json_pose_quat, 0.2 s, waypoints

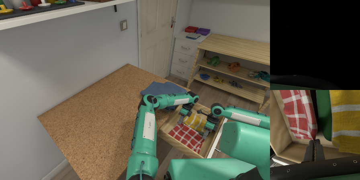R 443 -184 715, -38 26 -89, 66 -60 -45, 4. L 563 -51 714, -35 31 -89, 67 -58 -46, 3. Base. Camera -14 247 1555, 75 3 -66, 0 -100 -4
{"right": {"position": [0.443, -0.184, 0.715], "rotation": [0.200, -0.885, -0.402, 0.122], "gripper": 0.004}, "left": {"position": [0.563, -0.051, 0.714], "rotation": [0.219, -0.883, -0.403, 0.096], "gripper": 0.003}, "base": [0.000, 0.000, 0.000]}

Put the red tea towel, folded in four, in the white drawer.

{"right": {"position": [0.442, -0.184, 0.709], "gripper": 0.006}, "left": {"position": [0.564, -0.051, 0.708], "rotation": [0.219, -0.884, -0.403, 0.095], "gripper": 0.004}, "base": [0.000, 0.000, -0.001]}
